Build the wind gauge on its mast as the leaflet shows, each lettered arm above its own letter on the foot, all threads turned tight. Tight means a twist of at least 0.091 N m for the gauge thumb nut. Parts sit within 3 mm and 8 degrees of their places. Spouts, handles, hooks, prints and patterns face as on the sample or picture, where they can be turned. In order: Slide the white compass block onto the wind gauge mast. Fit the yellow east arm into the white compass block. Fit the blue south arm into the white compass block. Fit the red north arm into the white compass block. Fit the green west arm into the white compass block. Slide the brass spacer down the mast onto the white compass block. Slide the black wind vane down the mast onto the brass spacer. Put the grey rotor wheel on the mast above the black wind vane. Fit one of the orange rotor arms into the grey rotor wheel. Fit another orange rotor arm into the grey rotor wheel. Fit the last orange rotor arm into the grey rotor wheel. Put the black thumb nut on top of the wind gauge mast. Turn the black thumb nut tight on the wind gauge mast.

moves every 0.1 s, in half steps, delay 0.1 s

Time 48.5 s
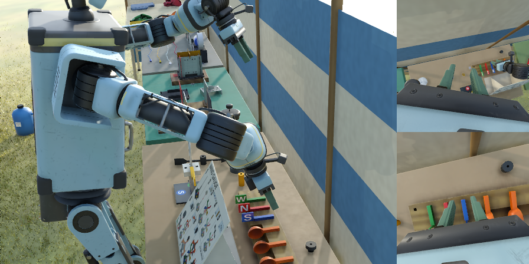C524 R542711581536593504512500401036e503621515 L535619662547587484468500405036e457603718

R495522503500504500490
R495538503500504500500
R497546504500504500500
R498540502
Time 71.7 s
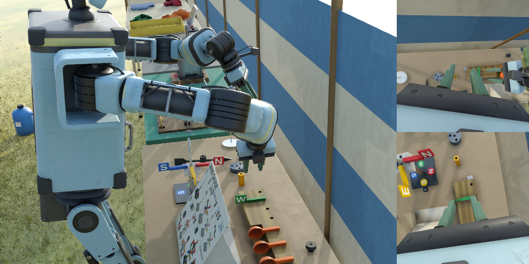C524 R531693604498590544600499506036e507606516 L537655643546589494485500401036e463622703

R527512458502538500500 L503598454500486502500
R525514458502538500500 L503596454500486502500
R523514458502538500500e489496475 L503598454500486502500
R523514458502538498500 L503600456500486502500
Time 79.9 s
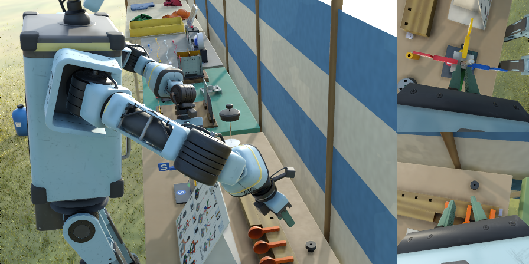C524 R548706551545586522544500410036e492617483 L479698646504591458401500489011e426626724

hold
L500502500
L502506500502498498500
L502510500503498496500
L500512500
L500512500
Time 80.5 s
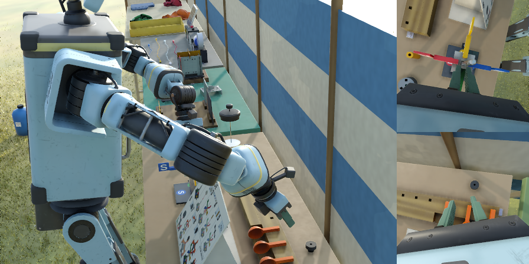C524 R548706551545586522544500410036e492617483 L479699646506591459401501488011e426627723

L500512500
L500512500
L500512500
L500512500
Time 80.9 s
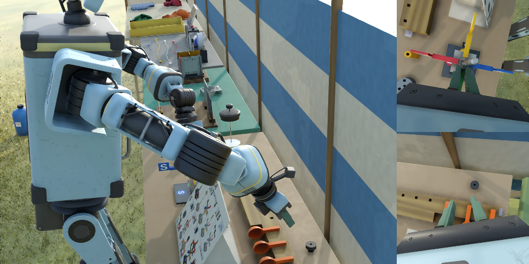C524 R548706551545586522544500410036e492617483 L479702646506591459401501488011e426628723

L500510500
L500510500500502500500
L500512500
L500512500
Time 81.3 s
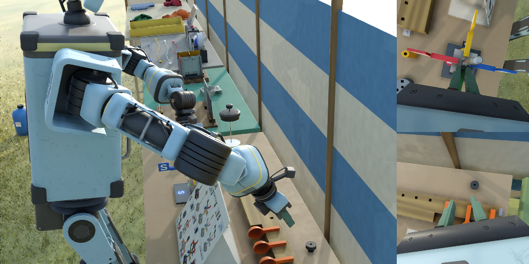C524 R548706551545586522544499410036e492617483 L479704646506591459401501489011e426629722

L498512500e504498499
L498516500
L498522500
L500500500
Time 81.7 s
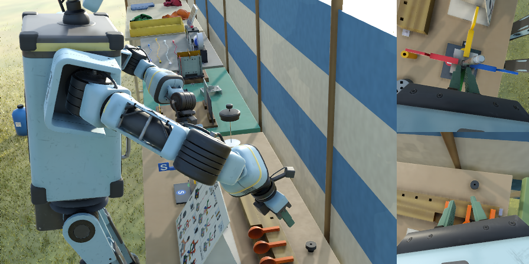C524 R548706551545586522544499410036e492617483 L479705646506591458401502489011e427629722

hold
hold
hold
hold
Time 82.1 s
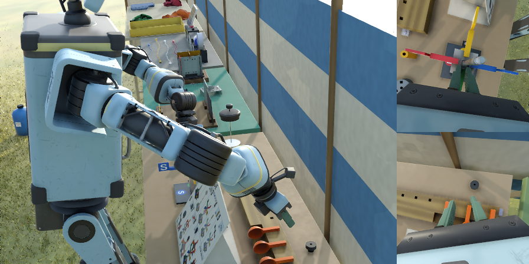C524 R548706551545586522544500410036e492617483 L479705646506591459401501489011e427629722

hold
hold
L500500500500500500517
hold
hold
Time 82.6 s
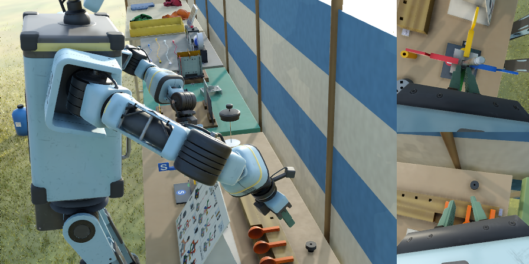C524 R548706551545586522544499410036e492617483 L479705646506591459401501489020e427629722

hold
L500494502
L499482508
L505466517
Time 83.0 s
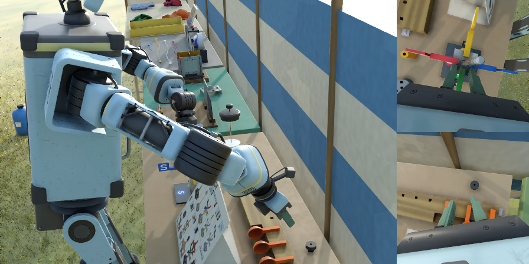C524 R548706551545586522544500410036e492617483 L479704646506591459401501489028e426628723

L517450530498498500500
L539446540496494501500
L565454547496492501500
L586468542494492499517
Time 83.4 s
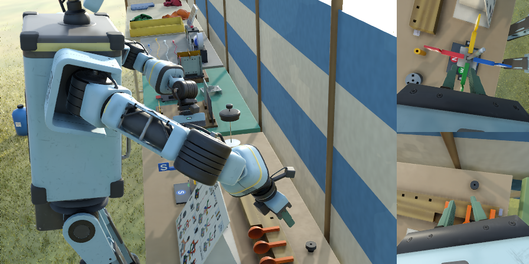C524 R548706551545586522544499410036e492617483 L485693653507590458401501486028e426622726

L599482526494492499500
L605496505494490499500
L603512482494490499500
L592532466494490499500
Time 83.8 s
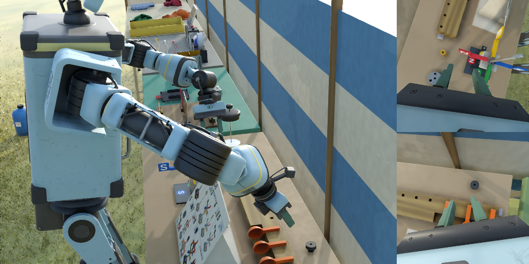C524 R548706551545586522544499410036e492617483 L506690657510588454402501479045e437624718

L579552458494490499500
L560570460494490499500
L538584470496490499500
L520582481496492497500
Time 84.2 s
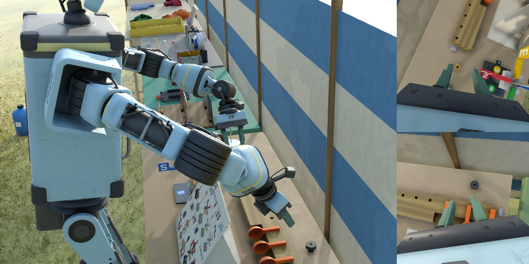C524 R548706551545586522544499410036e492617483 L522702649513586451404499473045e447633705

L508560491498494498500
L502534498
L500516500
hold
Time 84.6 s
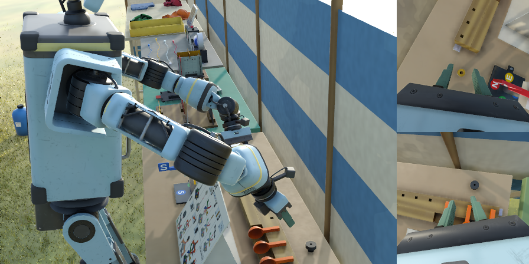C524 R548706551545586522544499410036e492617483 L524713648516585450405500470045e448638701

hold
hold
hold
L500512500
L500526500500500500490
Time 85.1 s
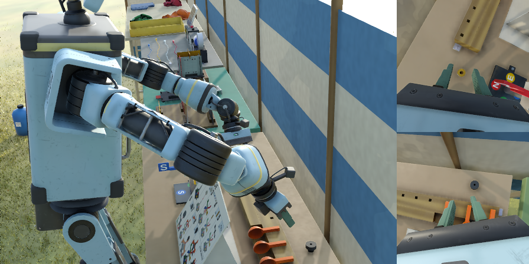C524 R548706551545586522544499410036e492617483 L523713648516585450405500470045e448638700

L498542500
L498548500
L498544500
L502532500
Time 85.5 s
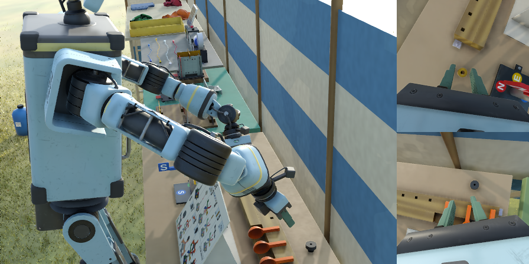C524 R548706551545586522544499410036e492617483 L523722648515585450405500470035e448643696

L500518500
hold
hold
L500500500500500500479
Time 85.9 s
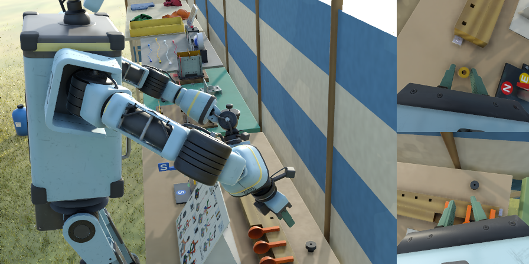C524 R548706551545586522544499410036e492617483 L523726648516585450405500470035e448644694

hold
hold
hold
hold
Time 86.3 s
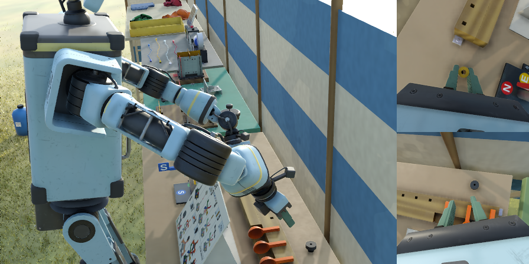C524 R548706551545586522544500410036e492617483 L523726648516585450405500470020e448644694

L500500500500500500492
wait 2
L500486500
L495472503
L483450515e485468550
L465434526
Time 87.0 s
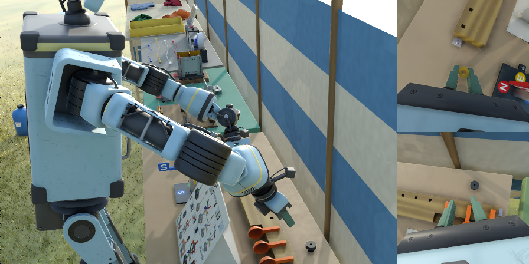C524 R548706551545586522544500410036e492617483 L522720649516585451405500470020e447640700

L449426531498502500500
L439426531
L436424525
L435422512
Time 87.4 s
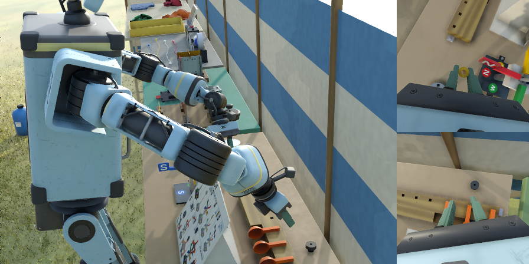C524 R548706551545586522544500410036e492617483 L510704655516585450405500470020e436631716

L436422494
L441424477
L449426458498502500500
L456430443498504500500
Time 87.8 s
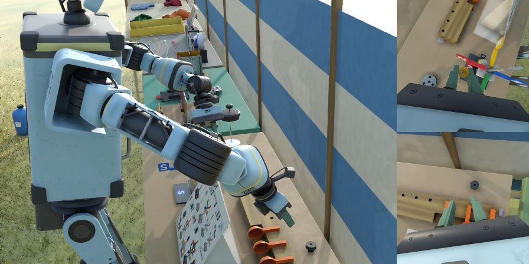C524 R548706551545586522544500410036e492617483 L497688651516585449405501470020e428623724

L462436432
L463440428
L460444440
L457452457e508482501
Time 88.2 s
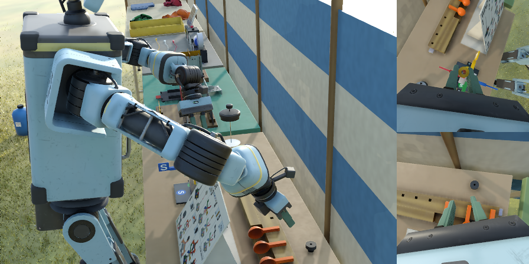C524 R548706551545586522544500410036e492617483 L489675636516585449404501471020e431621724

L464468483
L475482505
L486492510
hold
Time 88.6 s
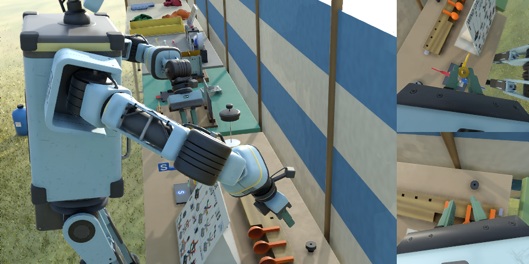C524 R548706551545586522544499410036e492617483 L483670635516584449404501471020e428618726

hold
L502500500500502500500
L500500500
hold
